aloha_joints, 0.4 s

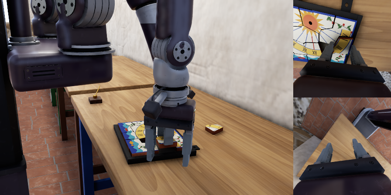R joints 64 14 53 114 -59 0 -50, 160 -394 146, 0 1 -100, -71 70 1, 64. L joints -54 54 34 70 -1 22 -139, 309 -154 59, 0 0 -100, -23 -97 0, 53. Torso joints 883. Base. Camera -136 -828 431, 47 84 -29, 87 -49 1
[-0.945, 0.938, 0.595, 1.227, -0.010, 0.378, -2.423, 0.57, 1.123, 0.237, 0.928, 1.988, -1.037, -0.006, -0.878, 0.68, 0.883, 0.000, 0.000, 0.000]

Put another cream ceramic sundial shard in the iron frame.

[-0.944, 0.943, 0.598, 1.226, -0.011, 0.371, -2.423, 0.43, 1.124, 0.238, 0.927, 1.988, -1.037, -0.006, -0.879, 0.68, 0.883, 0.000, 0.000, 0.000]
